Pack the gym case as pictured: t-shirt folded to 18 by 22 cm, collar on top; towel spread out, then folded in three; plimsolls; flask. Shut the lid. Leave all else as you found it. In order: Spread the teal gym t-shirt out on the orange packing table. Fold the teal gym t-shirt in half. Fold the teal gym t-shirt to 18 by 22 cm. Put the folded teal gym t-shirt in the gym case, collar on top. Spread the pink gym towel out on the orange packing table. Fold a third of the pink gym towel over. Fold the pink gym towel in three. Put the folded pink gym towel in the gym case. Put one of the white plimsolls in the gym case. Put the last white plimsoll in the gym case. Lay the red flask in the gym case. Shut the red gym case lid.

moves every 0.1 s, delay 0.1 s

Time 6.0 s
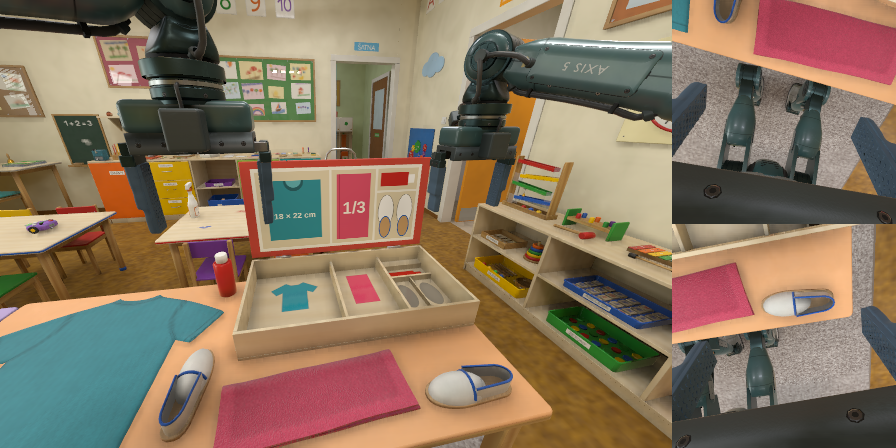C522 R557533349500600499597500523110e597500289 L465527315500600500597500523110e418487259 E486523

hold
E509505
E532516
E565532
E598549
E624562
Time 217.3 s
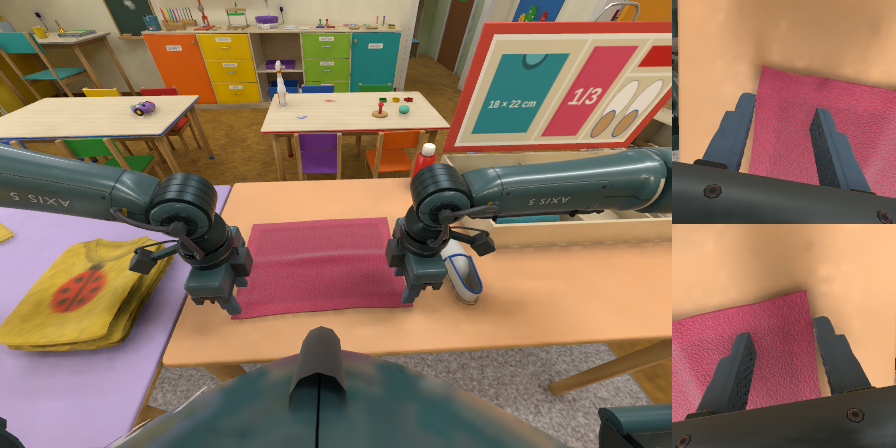C544 R533599308500600500506500400042e606533296 L457599304500600500495500600043e392514284 E497545

R499477508 L500477508
R499478508 L499478509
R500486506 L499486506
hold
hold
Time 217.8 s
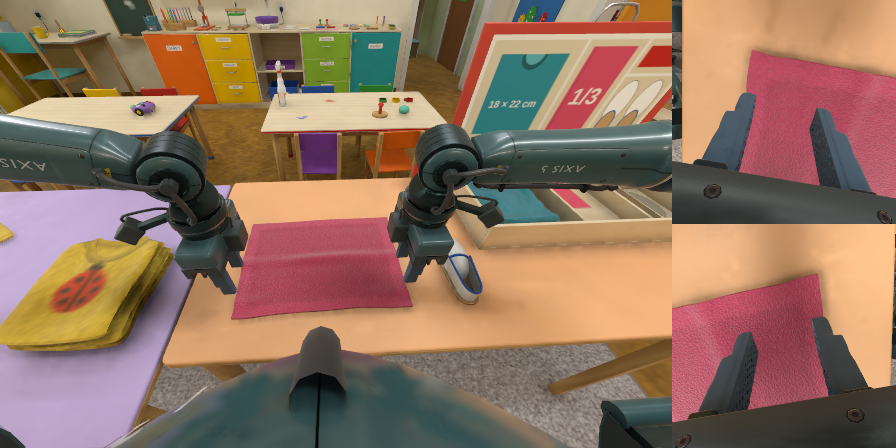C544 R533590311500600500506500400043e606528296 L457589307500600500495500600043e391510281 E497545

hold
hold
hold
L500501500
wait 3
R501499505500498500500 L503499500500503500500
R503498509500496500500 L505498500500505500500
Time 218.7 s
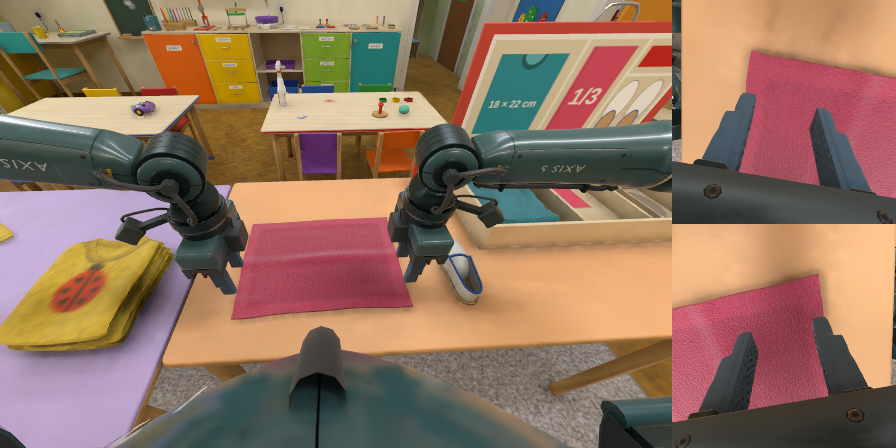C544 R533590311500600500506500400043e606528296 L457590307500600500495500600043e391510282 E497545

R505497511500494500500 L507498499501506500500
R505497512500493500500e502496498 L507497499501506500500
R504497513500493500500 L508497499500507500500
R504497514500493500497 L508497499500507500497e508494504
R505497515500492500500 L510497499500508501500
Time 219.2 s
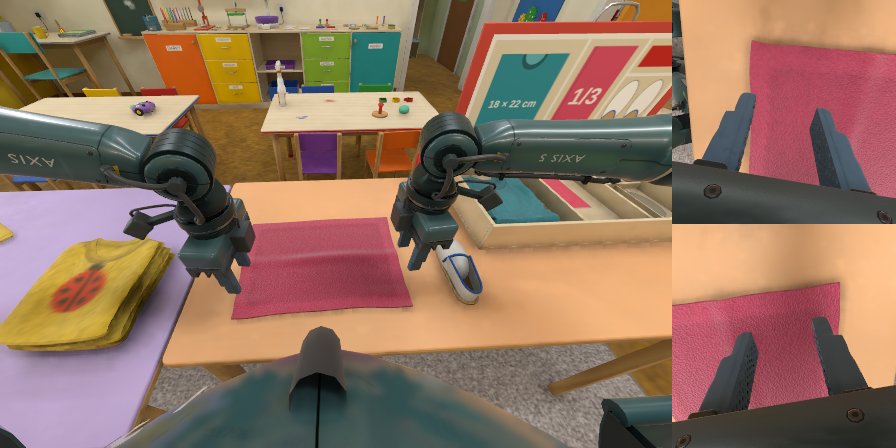C544 R535588317500600500516500401043e607527296 L460588307500600501506499600043e393509283 E497545

R506497516501491500500 L511497499501509501500
R506497518501490500500 L512497499501510500500
R506497519500489500500 L513497499501511500500
R505497519500488500500 L515496499501512500500
R505497520500487500500 L516497499500513500500
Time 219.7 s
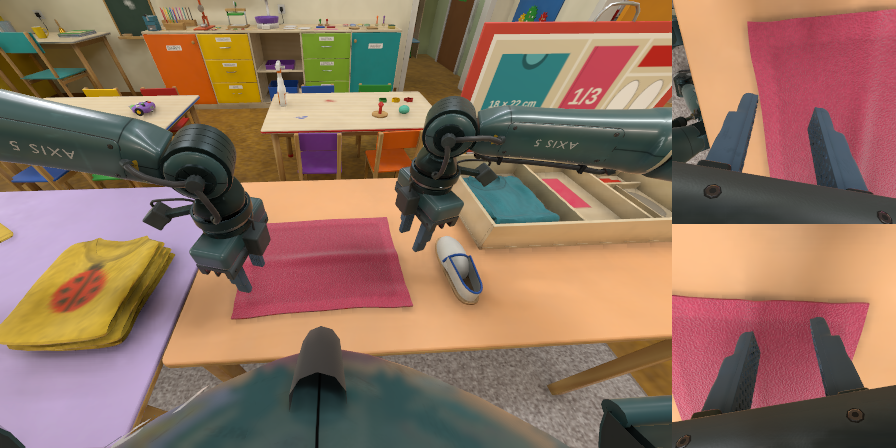C544 R538587326500600500534500406040e607527296 L467587306499600502523498597040e399507287 E497545

R505497522500485499500 L518497499500514500500
R505497522501485499497 L520498499501515500497
R504498522501484500500 L522498499501516500500
R503498521500483500500 L523498499501517500500
R502499520500482500500 L524498499501517500500e523496510
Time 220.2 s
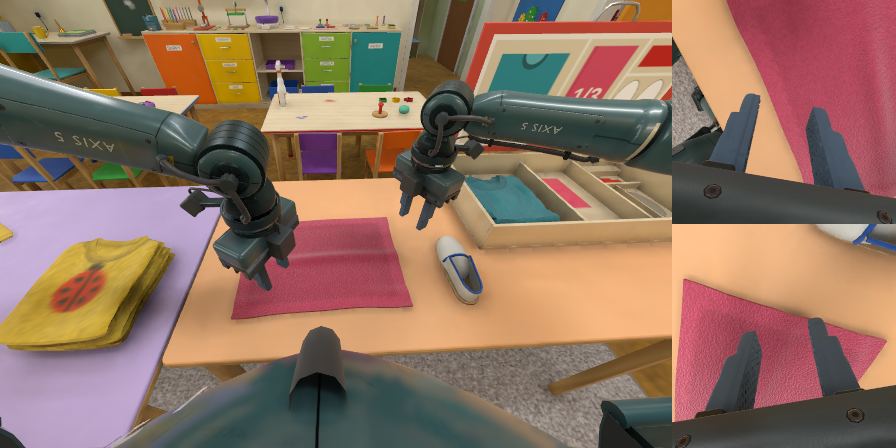C544 R540585338500600500558500419037e604528298 L477585306499600504549497587037e407506292 E497545

R500499520500481500500 L526499499501517501500
R498500519501482500500 L529500500502518501500
R496501519501482500500 L532502501501518501500
R494502518500482500500 L534502501501518501500
R493503517500482500500 L537503500501517501500
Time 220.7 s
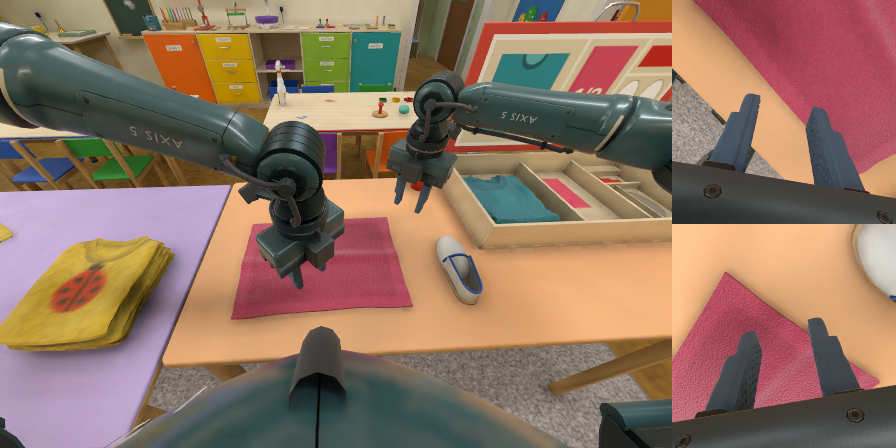C544 R540585349500600500582500443037e599529301 L492585306499600506575497566037e422506299 E497545

R492504516500482500500 L538504501501517501500
R491505515501483500500 L537505501502517501500
R491505513501483499500 L535505501502518501500e534505505
R492505510500483499500 L532505501501517501500e532505503
R492506507500484500500 L529506501501516501500
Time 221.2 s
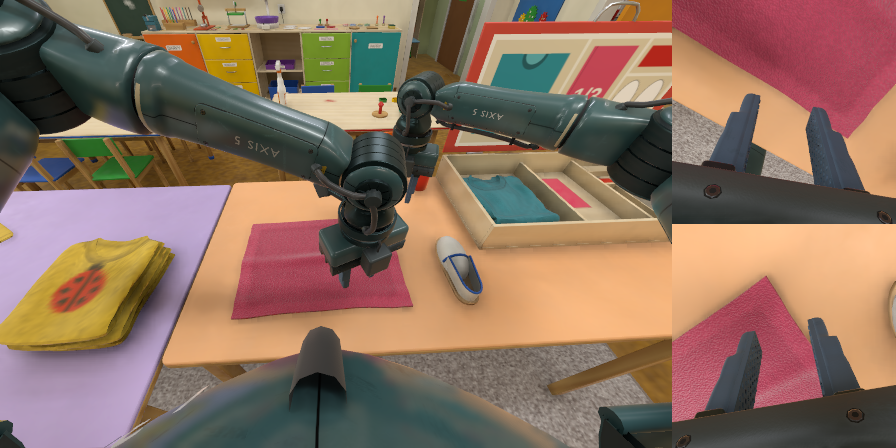C544 R536587357500600500596500473037e591531306 L512587306499600509592498538037e441509303 E497545

R493506505500485500500 L525506501501515501500
R495505503501488500500 L520505501501512500500
R496505502501491500500 L515506502501508500500
R496507500500494500500 L513507502500506500500
R496508500500497500500 L511507501500504500500
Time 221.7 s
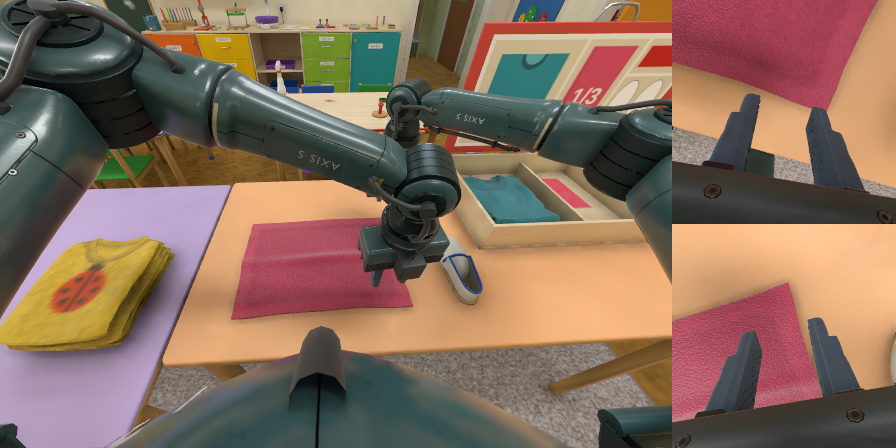C544 R532590360500600500600500498037e587532308 L524590307499599511599499515037e454513304 E497545

R497507500500498500500 L510507500500502500500
R498507500500498500500 L509507500500502500500
R498507500 L507507500
R498507500500499500500 L506507501500501500500
R498506500500498500500 L505506501500501500500
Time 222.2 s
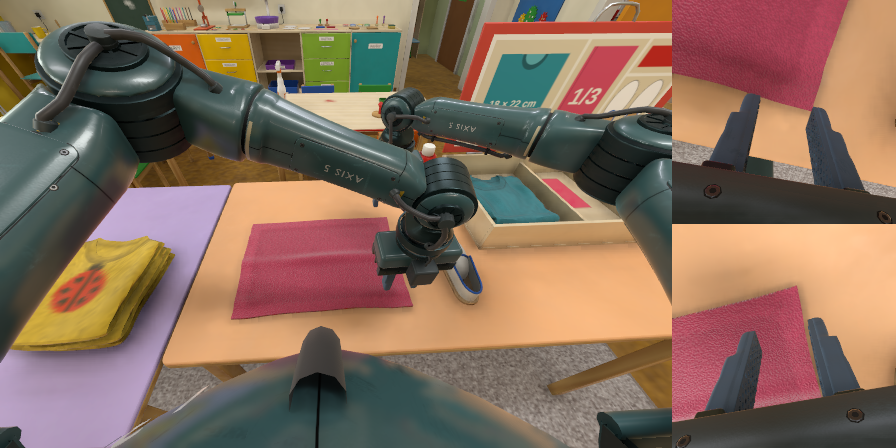C544 R531594360500600500600500502037e586534308 L530594307499599510600500510037e459516304 E497545

R498506500 L504506500500502500500
R498506500500499500500 L503505500
R499505499500499500500 L502505500500501500500
R499505499500499500500 L502505501500501500500
R499504500500499500500 L502505500
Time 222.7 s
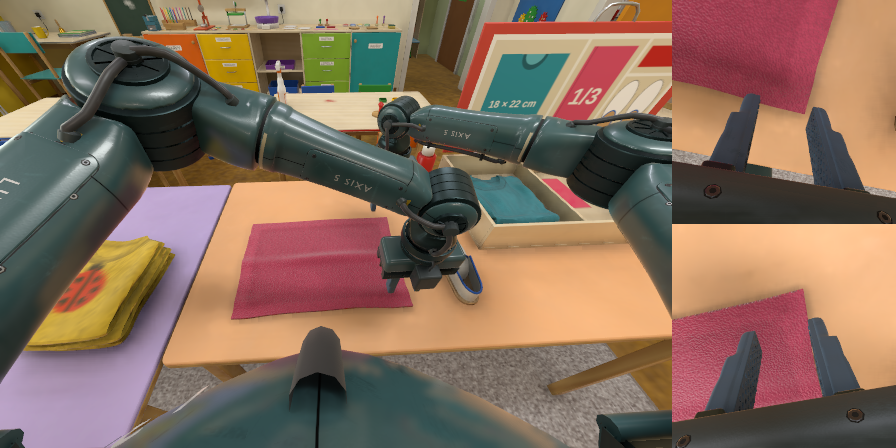C544 R530597359500600500600500505037e585536309 L532597307499599510600500507037e461518304 E497545

L502503500500501500500
hold
R500500500
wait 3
L500499500
hold
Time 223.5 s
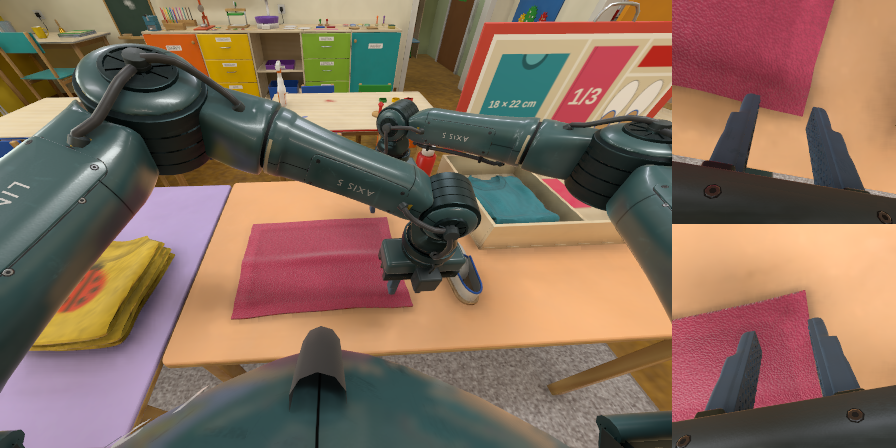C544 R530598359500600500600500506037e585536309 L532599307499599510600500506037e462519304 E497545

hold
hold
R500502500 L499502500
R499505499 L499504500
R498510498 L499509500
R498514498500499500500e499501501 L499513500
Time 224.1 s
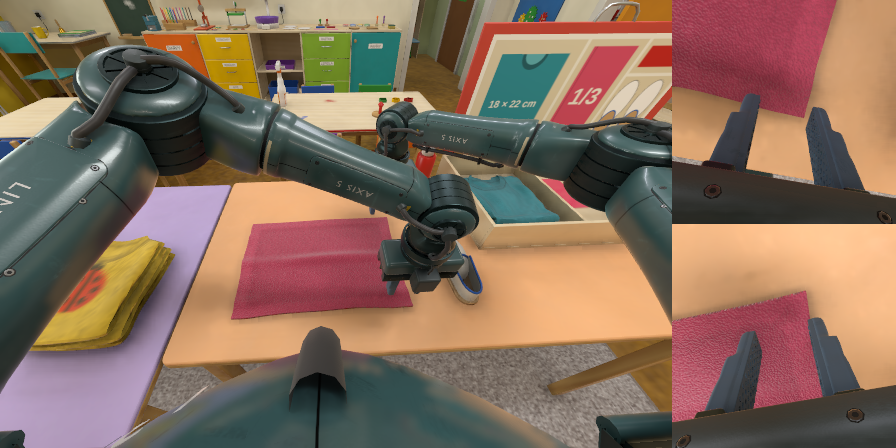C544 R529600359500600500600500505037e585537309 L532600307499599510600500506037e462520304 E497545

R498515498e498503501 L498515501e501505501
R498514498 L498514501501499500500
R498511498 L499510500
R499507499 L499507500
hold
